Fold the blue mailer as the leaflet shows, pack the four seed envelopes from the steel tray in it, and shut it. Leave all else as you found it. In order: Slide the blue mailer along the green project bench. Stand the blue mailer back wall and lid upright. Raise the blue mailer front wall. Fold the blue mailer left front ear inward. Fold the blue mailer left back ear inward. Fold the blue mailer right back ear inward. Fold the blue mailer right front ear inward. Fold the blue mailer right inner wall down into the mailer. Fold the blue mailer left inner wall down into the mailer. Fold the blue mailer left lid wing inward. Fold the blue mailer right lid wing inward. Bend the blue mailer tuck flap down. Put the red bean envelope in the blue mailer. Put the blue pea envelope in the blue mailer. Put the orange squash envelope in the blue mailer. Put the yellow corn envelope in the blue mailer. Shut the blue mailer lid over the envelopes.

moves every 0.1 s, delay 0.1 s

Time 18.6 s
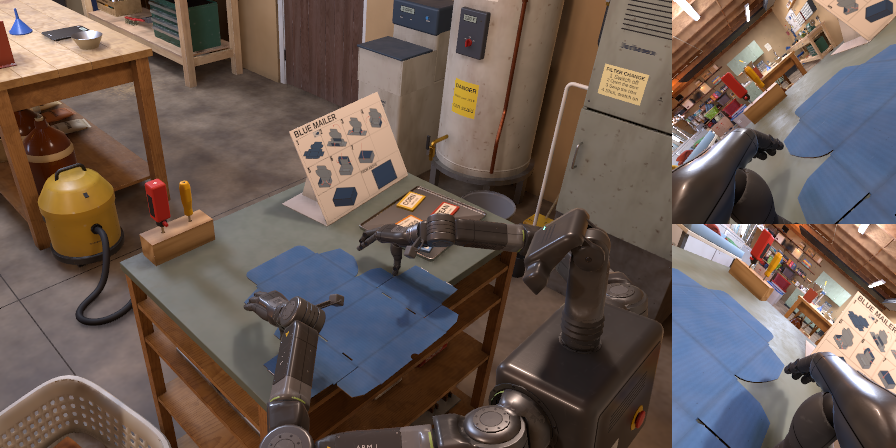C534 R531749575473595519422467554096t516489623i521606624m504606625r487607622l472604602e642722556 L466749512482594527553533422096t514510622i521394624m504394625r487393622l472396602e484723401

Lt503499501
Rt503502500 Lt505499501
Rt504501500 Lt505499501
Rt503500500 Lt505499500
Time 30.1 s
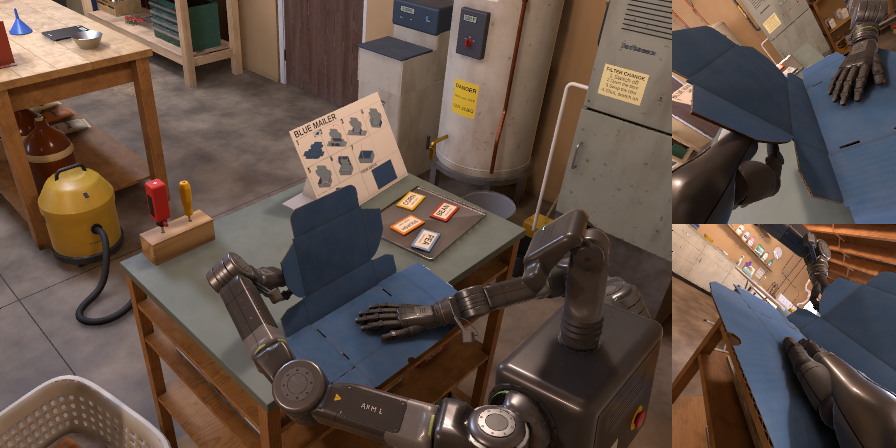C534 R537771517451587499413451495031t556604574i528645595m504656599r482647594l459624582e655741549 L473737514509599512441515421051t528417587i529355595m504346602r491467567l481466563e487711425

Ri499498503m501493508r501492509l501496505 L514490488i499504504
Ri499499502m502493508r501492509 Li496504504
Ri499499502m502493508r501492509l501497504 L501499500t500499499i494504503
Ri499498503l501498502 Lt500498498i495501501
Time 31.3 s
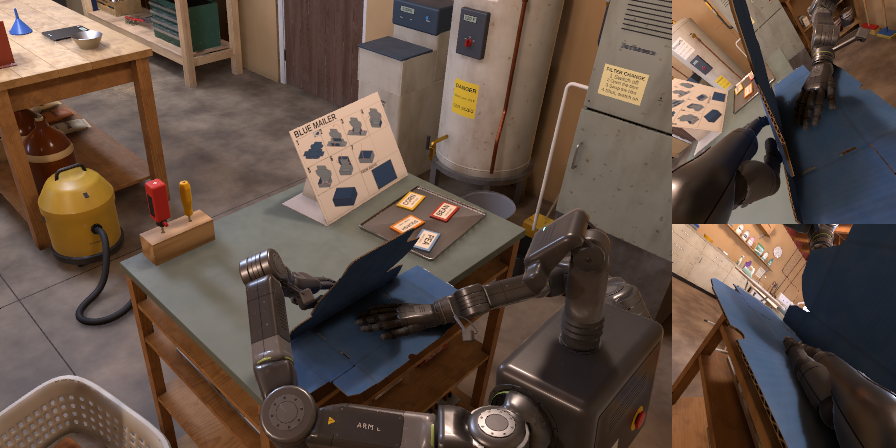C534 R537770517452588498412452496028t556604574i527642598m504652604r482643599l460621587e655740549 L489735499500600500437500422049t528416585i527357597m504346602r491467567l481466563e484711410

Ri500500499r501496504 L510528492491497506500t502505506
Ri500500498l500501499 L505528498493498505500t499503503
Ri500500498m501496503r501496504 L503526502496500504500t500501501
Ri500500498m501497503 L504523502497501503500t503499498
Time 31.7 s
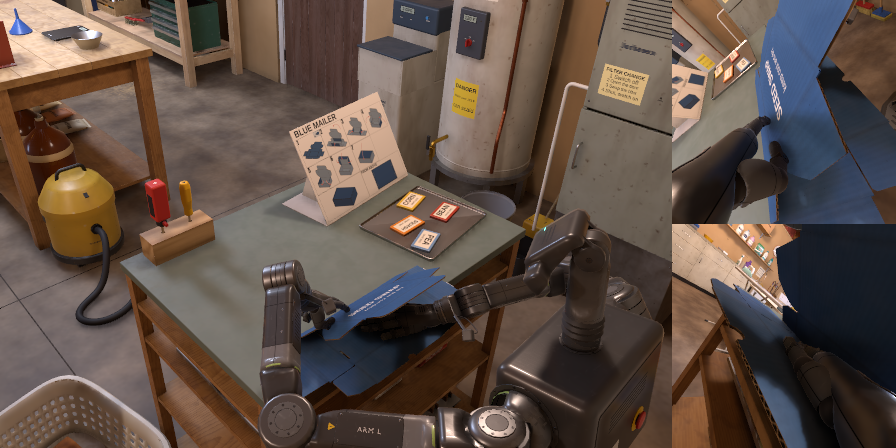C534 R537770517452588498412452496029t556604574i527643598m504652603r482644599l461622586e655740549 L492745496493599490441488420054t528419589i526355594m504346602r491467567l481466563e484713410

Ri500500497r501497503 L504518501t506497498i502504506
Ri500501496m501496504l499500499 L504512501497501502500t507495498i503505508
Ri500499498m501497504 L503509501t504494497i505508510
Ri500501498 Lt499495499i505511513
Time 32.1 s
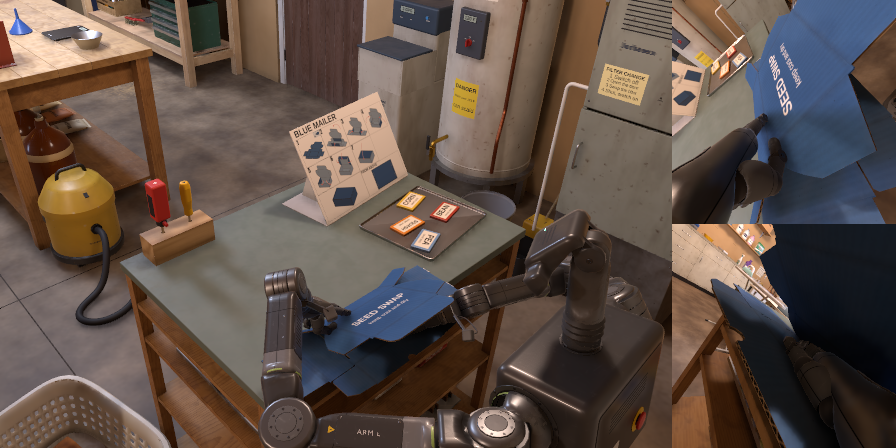C534 R537770517453588497412452496029t555604574i526643595m504653602r482644598l460622585e655740549 L492748497493599491441489420051t534415585i526353592m504346602r491467567l481466563e484715409

Ri500501500m501497504 Lt493498503i506507508
Rt500499501i500501501m501497503 Lt498503504i501498497l497501500
Ri500500502r501497504 Lt509505500i502495493
Ri500499502 Lt513508501
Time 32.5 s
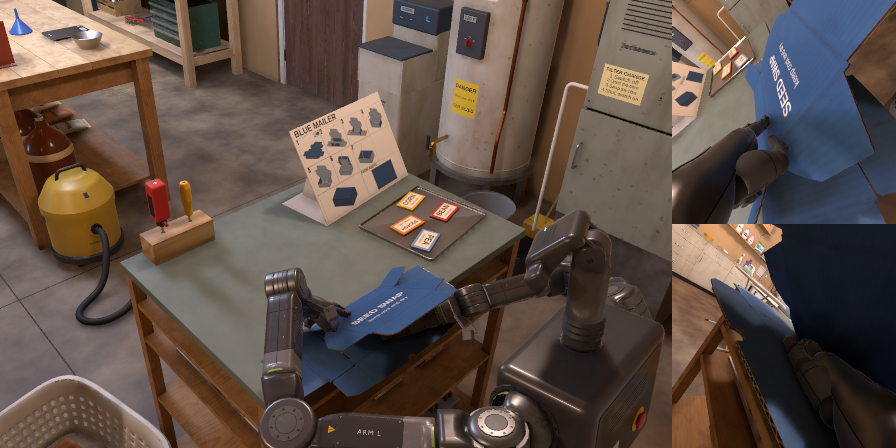C534 R537770517453588498412453496030t554604574i527645595m505653602r482645598l460622585e655740549 L492748497494599492441490420048t530413585i526353592m504346602r491467568l479467562e484715409

Rt499500502l500501499 Lt512508503i504496493
Rt500500502m500496504r500497503 Lt508508504i504500500m500501501
Ri500499501r500498502 Lt507508505i503503505m501502503
Rt500499501r500497503l500499501 Lt506508505i502507511m502503504
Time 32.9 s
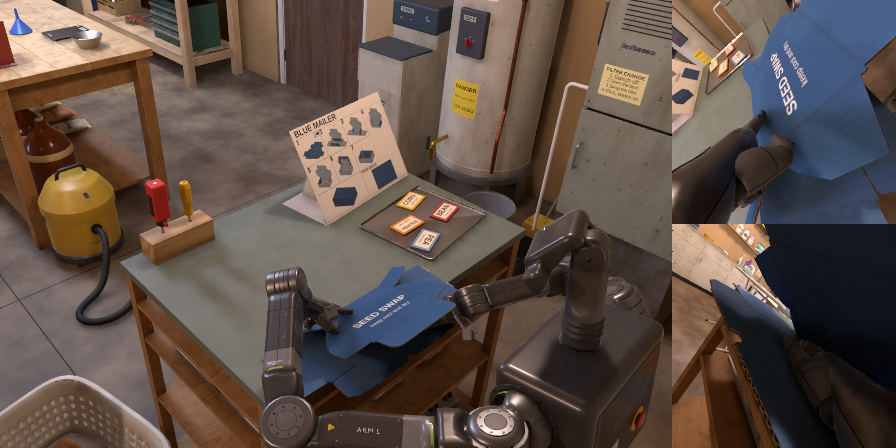C534 R538770517452588498412452496030t556604575i526644596m504654601r482646597l460623584e655740549 L492749497493599490441487420056t538418582i528348585m503346601r491467567l478467563e484715410

Rr501496504 Lt506509504i501510514m503504504
Ri501499502
Rt501499501i500499502m500496505l500500501
Rt500500501r500496504 Lt497489496i498505507m501498497l504499500
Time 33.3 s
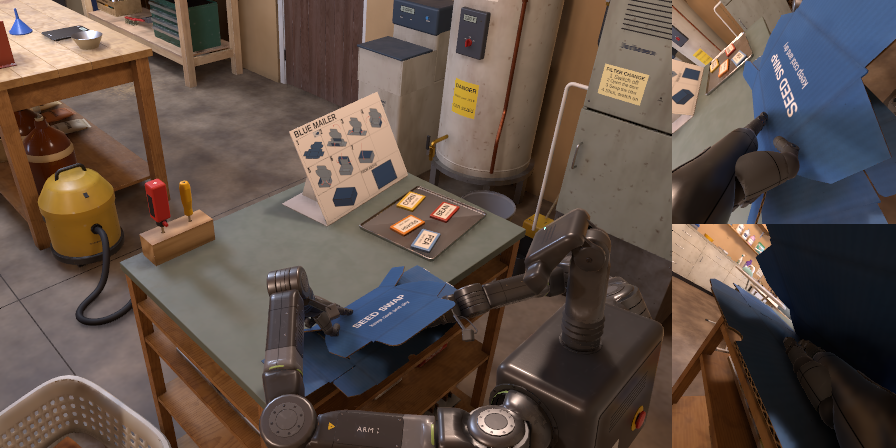C534 R537770517453588497412453496030t555604574i527644596m505653602r483645597l460623584e654740549 L493748498493599490441488420060t542425583i528351589m504348603r491467567l478467563e484715410

Ri500497503 Lt494484491i498506508m501496496l504499500
Rt501499501i500496503 Lt497484490i498507509
Ri500497502m500496504r500496504 Lt501487487i501510512m501499499
Ri500499500 Lt508495496i504512514m501502502
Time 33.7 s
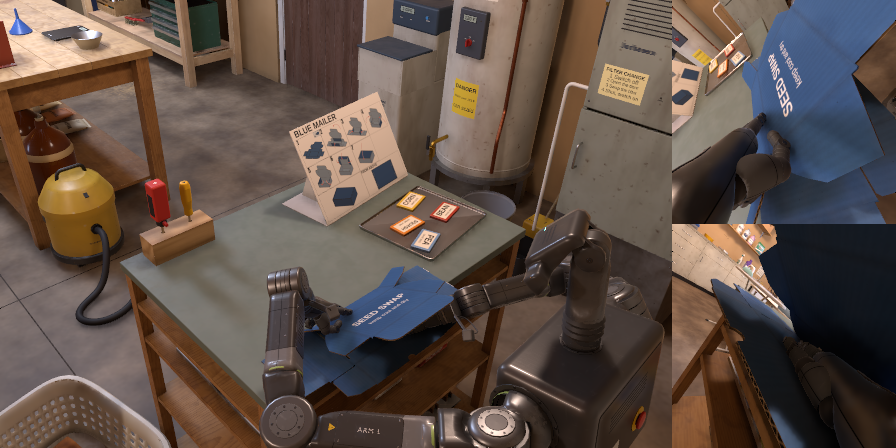C534 R537770517453588498412453496029t555604574i527643597m504653602r482644598l460623585e654740549 L493749497493599490441488420047t538409575i524350588m504344599r491467568l481467562e484715410

Rr500496504 Lt511506509i507512514m501504504
Ri500500501m500497503r500496505 Lt511509510i503508511m500502503l496501500
Ri500501500 Lt512510502i504511513m499502503l497501500
Ri500499501r500496504 Lt510506495i505512514
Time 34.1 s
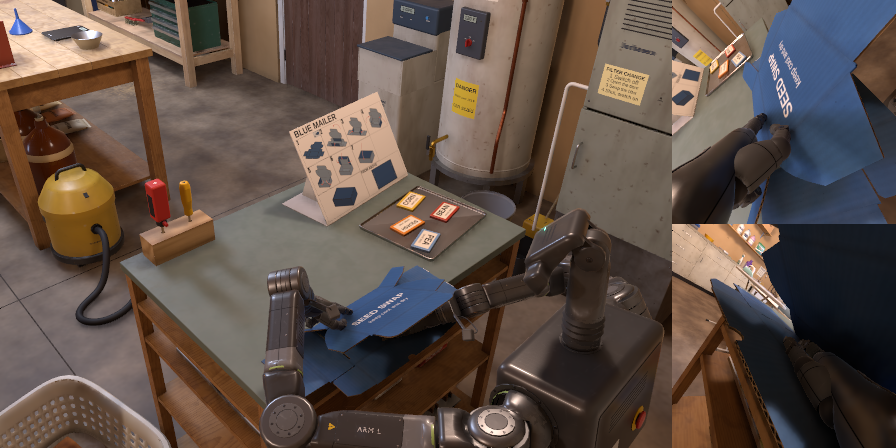C534 R537770517453588497412453496029t555604574i527644596m505653602r483644598l460623585e654740549 L493748498493599490441488420046t546410578i526351590m505346602r491467568l479467562e484715410

Ri500499502r500497503 Lt512506495i506512514m498502502l499500500
Ri500499501 Lt510507496i507513514m499500499
Lt505504496m500498496
Lt498499496i507513514m501498498
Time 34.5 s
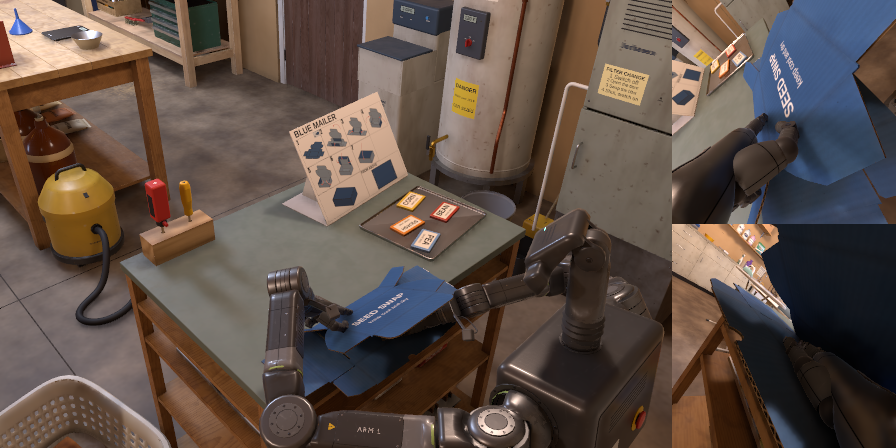C534 R537770517453588497412453496029t555604574i527644597m505653602r483644598l460623585e654740549 L493748498493599491441488420053t558418571i527352591m503348603r491467568l477467562e484715410

Rm499497503
Ri500500499r500498503 Lt494490503i499506507m501501501
Rm499497503 Lt497493504i499510511
Rm499497504 Li499512513
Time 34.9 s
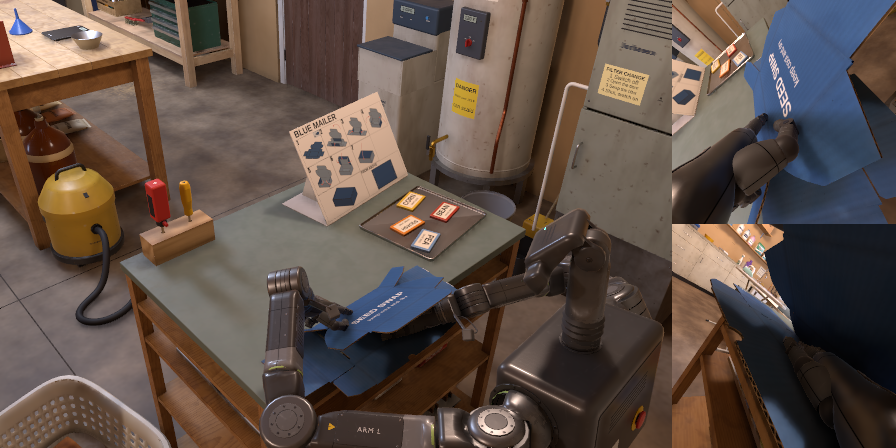C534 R537770517453588497412452496029t555604574i527643598m504653602r483645598l460623585e654740549 L493749498493599490441488420048t554412570i526351590m504347602r491467568l477467562e484715410

Ri500500499 Lt500499503i501512514
Ri500500498r500497503 Lt501501504i504512514
Ri500500498m499498503 Lt502502503i506512513
Ri500500498r499497503 Lt503504502i508513513
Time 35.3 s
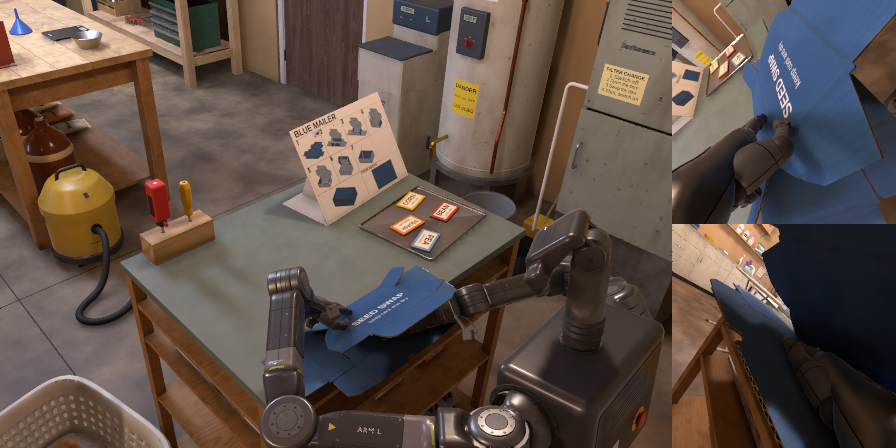C534 R537770517453588497412452496029t555604574i527643598m504653603r483644598l460623585e654740549 L493748498493599491441488420045t553410573i525352591m504347602r491467568l477467562e484715410

Ri500501497m499497503r499498502 Lt504505500i510513513
Rt500499501i500502496m499494506 Lt504505499i510512513
Ri500502495m499495505r499498502
Ri500503494m499498502r499498502
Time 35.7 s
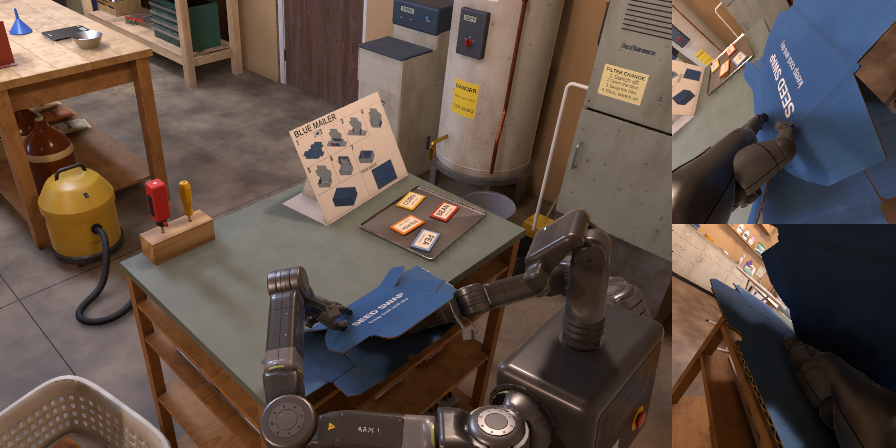C534 R537770517453588497412452496029t554604574i527644597m504653603r482645598l460623585e654740549 L493748498493599491442488420050t555414573i528352591m504347602r491467567l477467562e484715410

Rt500499501i500503494m499498501 Lt497496500i497506508
Ri501504492r499498502 Lt493493499i495511512
Ri501502497l500500499 Lt490492498i494512513
Rt501500501i500501499m500497504 Lt491494498i498512513
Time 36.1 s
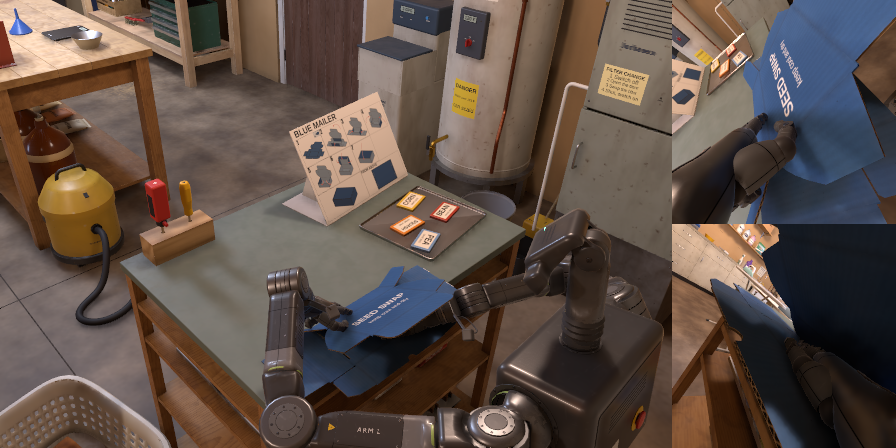C534 R537770517453588497412453496030t553604574i527646594m504653601r482645597l460623585e654740549 L493749497493599490441488420046t551410572i525352590m504347602r491467567l477467562e484715410

Rt500500501l501500500 Lt496498499i502512513m500500501
Rt498500501i500500499l500500501 Lt504502502i507511513m501502504
Rt498500501m501497503 Lt508504502i511510512m501504505
Rt499499501i500498502 Lt509506503i511510512m501503504
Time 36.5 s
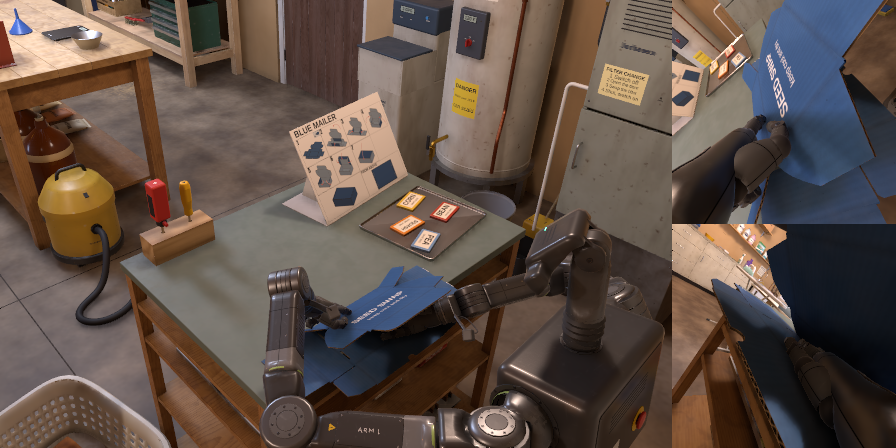C534 R538770517453588498412453496030t553605574i527645595m503654601r482645597l460623585e654740549 L493748498493599491441488420043t547407571i524353591m504347603r491467567l477467562e484715410

Rt498500501r500498503 Lt512508502i511513513m501502502
Rm501497504l500499501 Lt513510502i511513514m501499498
Rt497501501r500497503 Lt512508501m500495493
Ri500499501r500499501 Lt507504501i508513513m499494493
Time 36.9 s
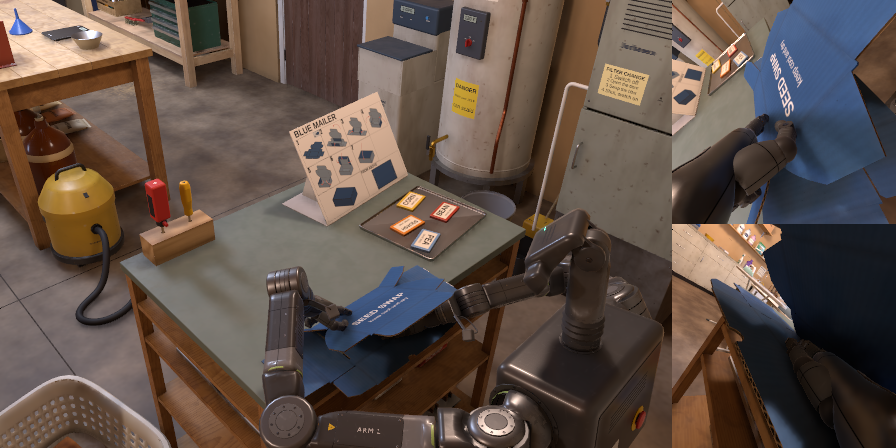C534 R538770517453588498412453496029t552605574i527644596m504654601r482646597l460623585e654740549 L493748498493599491442489419050t558416573i529353593m505349606r491467567l477467562e484715410

Rt498500501i500499502r500498501l500499500 Lt499497501i507509510
Rt499499501r501497503 Lt491491500i505508508m499495493
Rt500499501i500498502
Rt500499501i500497503r501496504l500499501 Lt493496499i498500501m500501501
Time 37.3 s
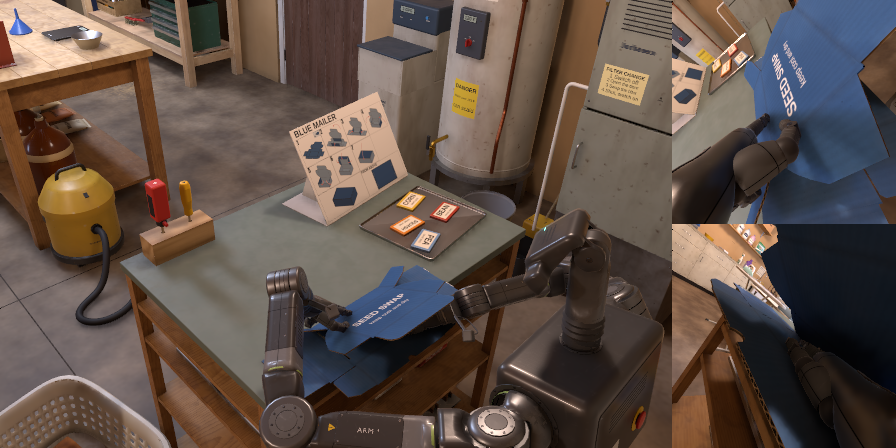C534 R538770517453588498412453496029t551605574i527644596m504654602r482645597l460623585e655740549 L493748498494599491442489419049t556412573i529353593m504344599r491467567l477467562e484715410

Rt499500501 Lt494499498i497497496m501500500
Ri500499501r500497504l500501500 Lt497502498i498495493m500499499
Rt498500501r500496505l500499501 Lt502504499i502497494
Rt499500501m501497503r500497504l500501500 Lt506506500i505500499m500496494
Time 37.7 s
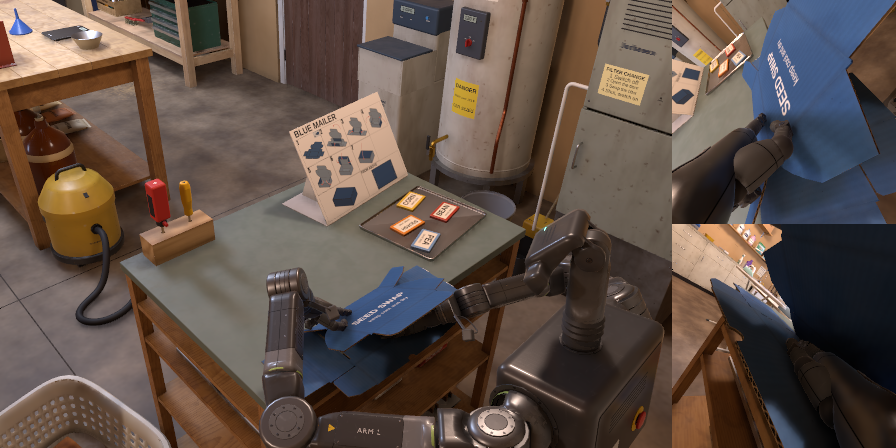C534 R538770517453588498412453496028t551605574i527644596m504654602r482645597l460623585e655740549 L493749497493599490441487420048t548410570i524349586m504344599r491467567l477467562e484715410

Rr500497503 Lt508507501i509502504m501495493
Ri499499501 Lt509506502i511504506m502495493
Rt500499501l500500499 Lt508503503i512508510m501499499
Rt501499501m501496504l500499500
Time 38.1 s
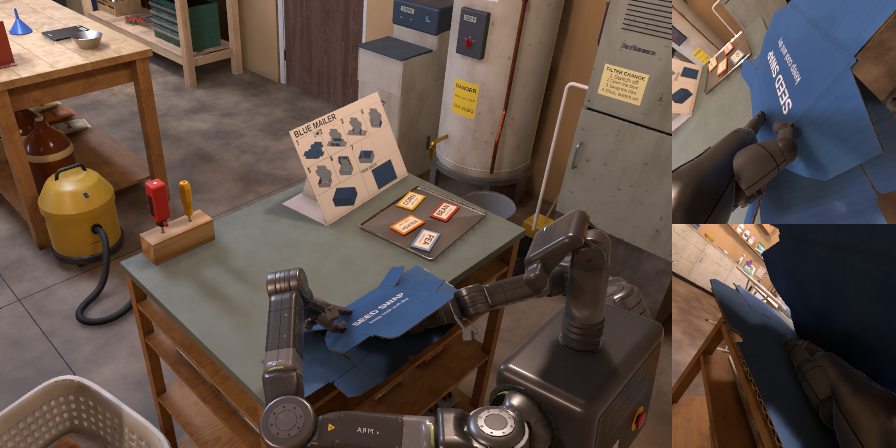C534 R537770517452588498412452496029t551605575i527644596m504654601r482645597l460623585e655740549 L492749497493599490442487420057t555416571i529349586m505340593r491467567l477467562e484715410

Ri500498502
Rt500499501
Rt500499501i500498502
Rm501496504r500497504
Ri499498502l499501498
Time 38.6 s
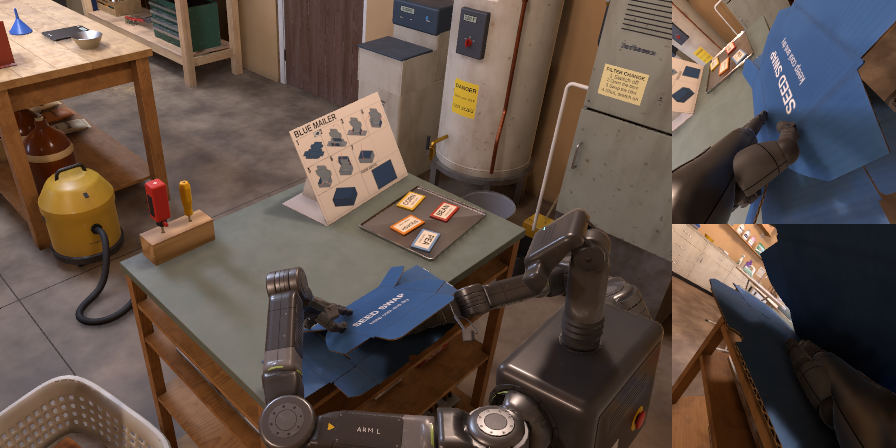C534 R537770517452588498412452495028t551605575i527643597m505653602r483645598l461622586e655740549 L492749497493599490442487420055t557416572i530350588m505341595r491467568l477467562e484715410

Rt501500500i499498503m500496504
Rt501500500m500497504l499501497
Rt499500500r500498502l499501497
Rt499500500i499498502m500496505l499501497
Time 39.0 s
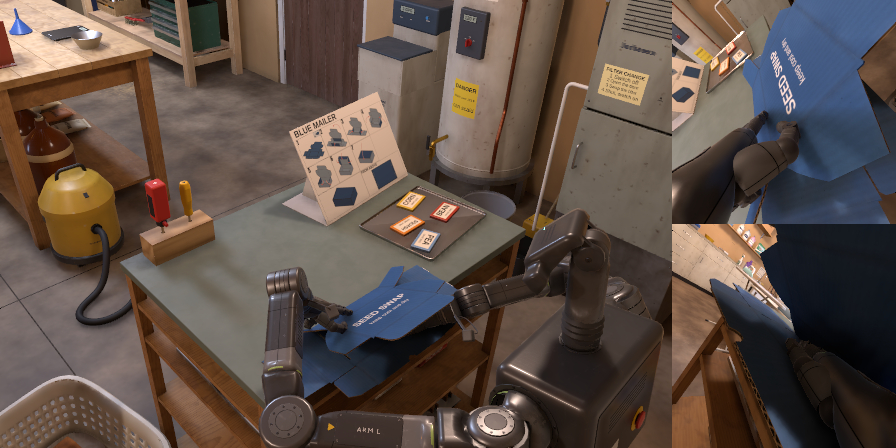C534 R537770517452588498412452495028t552605574i527643597m505653602r483645598l460622586e655740549 L492749497493599490442487419056t557417572i530350588m505341595r491467567l477467562e484715410

Rm500497504l499502496
Rr499498503l499502495
Rl499503494
Rm500495505r499498502l499503493
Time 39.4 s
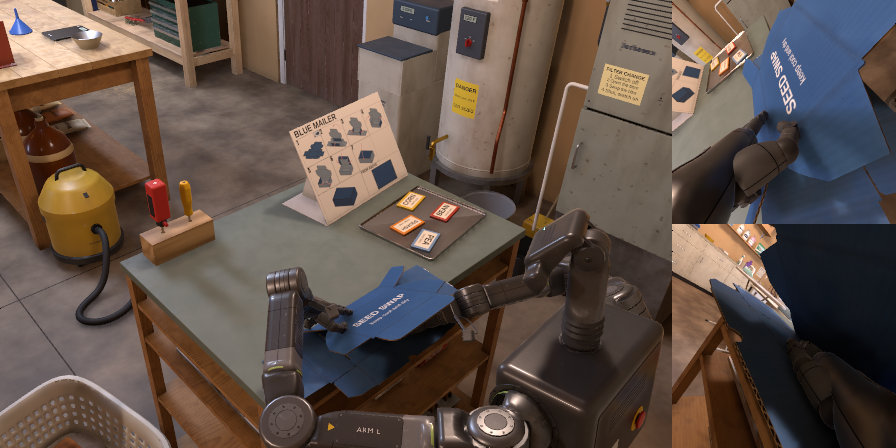C534 R538770517452588498412452496028t550605574i527644597m505654602r483646597l460623585e655740549 L492749497493599490442488420056t557417572i530350588m505341595r491467567l477467562e484715410

Rr500494506l499503494
Rm500496504r500493507l500500499
Rr499498501l500499503
Ri500499501m499498502r499499500l501496506
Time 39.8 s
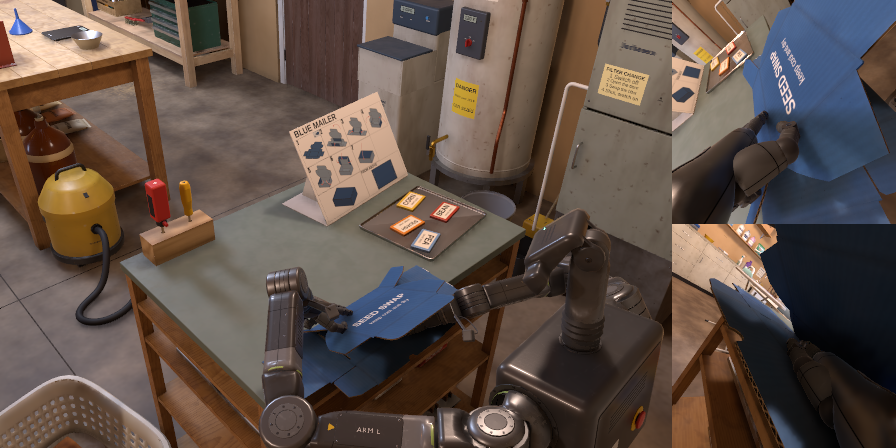C534 R537770517452588498412452495027t550605574i527643598m505652603r483643600l459626580e655740549 L492749497493599490442487419055t556416572i530350588m505341595r491467567l477467562e484715410

Rr499499499l501497504
Rr499499499
Rr499499499
Rt500499501m499498502r499498499
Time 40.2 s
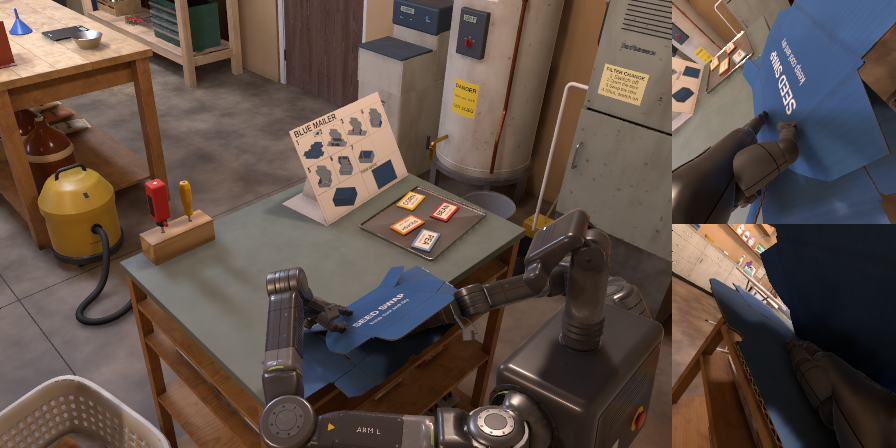C534 R537770517452588498412452495028t550605574i527643597m505653602r483644598l460623585e655740549 L492749497493599490442487420055t557416572i530350588m505341595r491467567l477467562e484715410

Rr499499498
Rr499499498 Lt495493501i495508511m499505506
Rt501500501r499499499 Lt492490501i493511514
Rt502499501 L502498497498503502500i491511514
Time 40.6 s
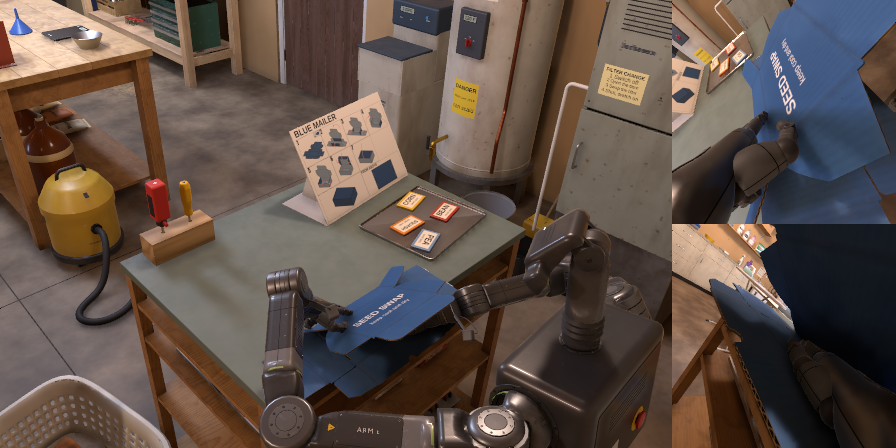C534 R538770517453588497412453496028t550605574i527644596m504654601r482645595l460623584e655740549 L493749497493599490441488420048t553411573i526351589m504345600r491467567l477467562e484715410

Rt501499501r500498502l500499501 L501486497499503501500t492492500i495511514
Rr501500502 L500474499501503500500t497498499i501512514m500501501
Rm500496504r501500503 L498466502504504498500t502503499i510508509e499485504
Rm499496505l499499502 L493465508506505496500t505506500i513499499
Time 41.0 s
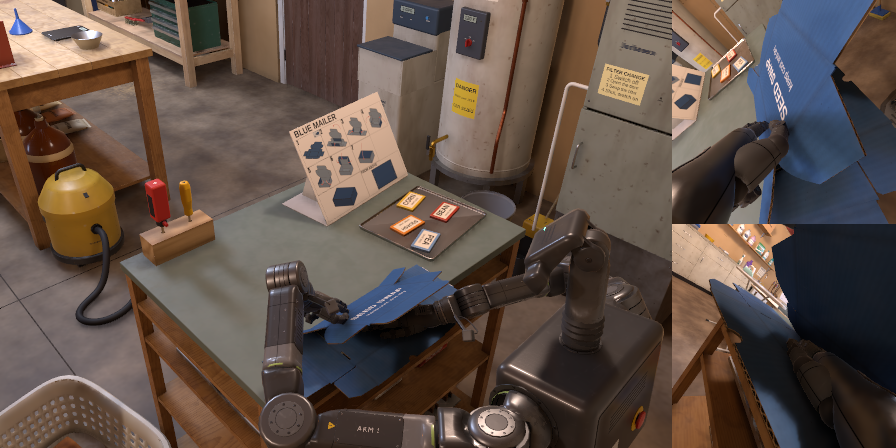C534 R537770517452588498412452496029t550605574i527644596m505654601r482646595l460623584e655740549 L493741497494600492439490422036t548406572i523362604m504347602r491467567l477467562e484712411

L485469515508506493500t505505500i513496494
Ri500498503 L477477523508505492500t505504500i507496494
Rt501500500r500498503 L470487528508503493500t503503500i498495494
Rm499495505 L467498531508500494500t501501500i493494493
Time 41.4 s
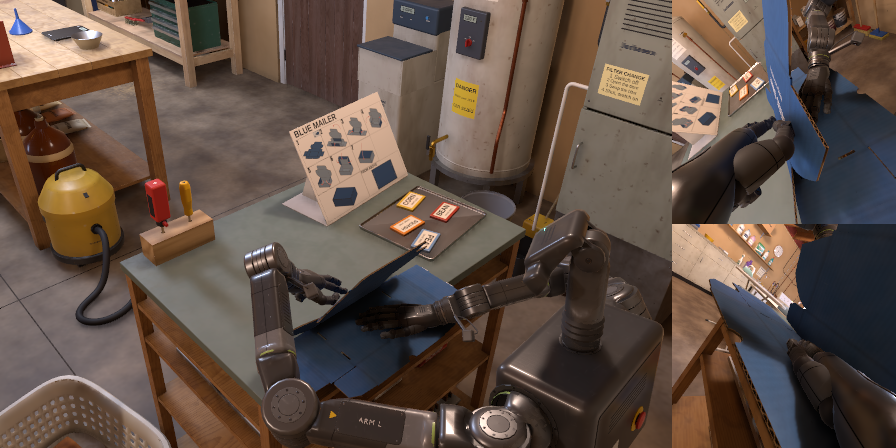C534 R538770517452588498412452496029t550605574i527644596m505654601r482646596l460623585e655740549 L485732505503600503434504425043t553412572i534359600m504347602r491467567l477467562e485709419

L465506531508497494500
R502503500i499498503l500499500 L464511522506493496500i496498497
R503493501500502497500r501498502l500499501e498491504 L462512508503489498500
R504484502500502496500i499497503l500500499 L463510489501488500500
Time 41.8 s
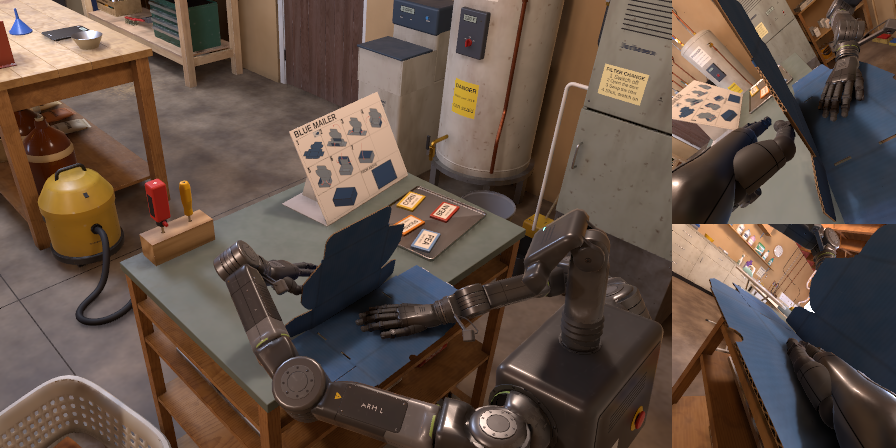C534 R538770517453588498412453496027t551605574i527643598m504652603r482645598l460622586e655739549 L472735514509599511440514421045t553412572i527357597m504347602r491467567l477467562e489709428

R504475503501501496500t501499501i499496504l500500499 L467505471500488501500e490503470
R502471503502497494500t504499500i501502498m500501499r500501499 L473501457500490501500e486505455
R499470506504492491500t505499500m501503497l500501500 L476498448500492501500i501497496e487505449
R497471508505489488500m501504496r499501499 L480499445501493500500e489507448
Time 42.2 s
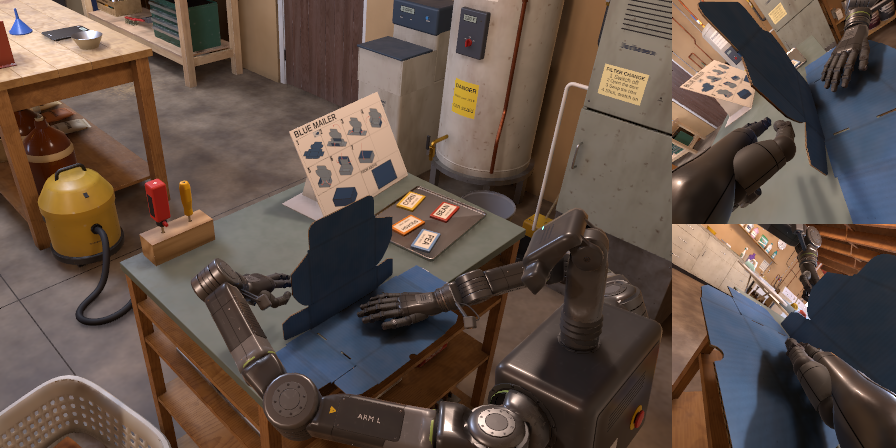C534 R539761519460592499409460492028t554604575i527643598m504651604r483644598l460623585e652729554 L461736500507599512451514414045t553412572i527357597m504347602r491467567l477467562e484711414

R496470510506488488500 L484500445501493500500
R496470509506488487500l500500499 L494503446501494499500
R496470508505488488500t501500500 L508506447501496499500
R497470508505487487500l500501498 L518509447501497499500
